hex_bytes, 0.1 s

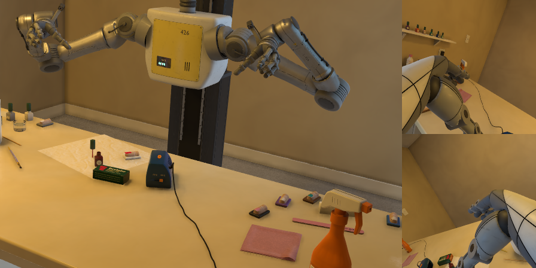R -461 332 1808, 68 36 -64, -59 -25 -77, 104, tips 9 -10 133, 25 112 135, 7 113 135, -11 113 131. L 171 329 1607, -63 51 -59, -53 28 80, 104, tips 9 10 133, 25 -112 135, 6 -113 135, -11 -113 131. Camera 637, 3 32 95, 100 -8 0

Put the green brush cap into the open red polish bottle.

8008017FF7FF8017FE0008008008008008008008008008008008008008017FE7FD8018008000008008008007F380080080081A800800800800
